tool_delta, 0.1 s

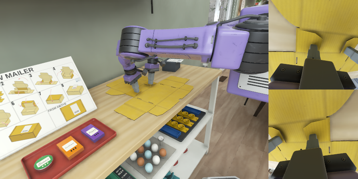R 68 401 928, -15 98 -15, 66 22 72, 0. L -25 401 829, 15 98 17, 67 -22 71, 0. Base. Camera 423, -4 43 90, 100 10 0

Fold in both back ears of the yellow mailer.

R500497479497499500501 L500503479504500500500 B500500500
